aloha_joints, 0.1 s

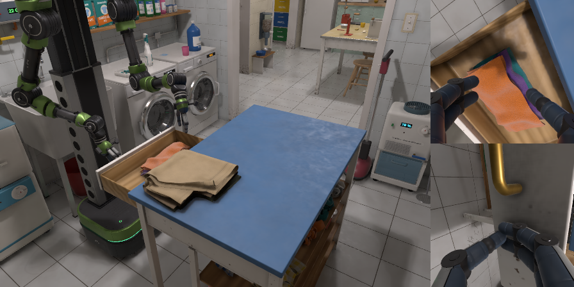R joints -26 -36 107 -6 -61 28, 326 -168 767, 79 0 -62, 62 0 79, 0, tips 0 -4 143, 12 4 146, -12 4 145. L joints -10 5 105 17 -73 155, 537 105 917, 0 -1 -100, 81 -59 0, 63, tips 0 41 146, 12 -39 147, -12 -39 147. Torso joints 690. Base. Camera 1483 -950 1638, -50 70 -51, 82 57 -3
[-0.181, 0.087, 1.825, 0.300, -1.274, 2.707, 0.50, 0.000, 0.041, 0.146, 0.012, -0.039, 0.147, -0.012, -0.039, 0.147, -0.448, -0.621, 1.867, -0.104, -1.057, 0.494, 0.00, 0.000, -0.004, 0.143, 0.012, 0.004, 0.146, -0.012, 0.004, 0.145, 0.690, 0.000, 0.000, 0.000]

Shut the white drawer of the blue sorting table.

[-0.181, 0.087, 1.825, 0.300, -1.274, 2.707, 0.50, 0.000, 0.040, 0.146, 0.012, -0.039, 0.147, -0.012, -0.039, 0.147, -0.420, -0.596, 1.849, -0.102, -1.055, 0.465, 0.00, 0.000, -0.005, 0.144, 0.012, 0.004, 0.146, -0.012, 0.004, 0.146, 0.690, 0.000, 0.000, 0.000]
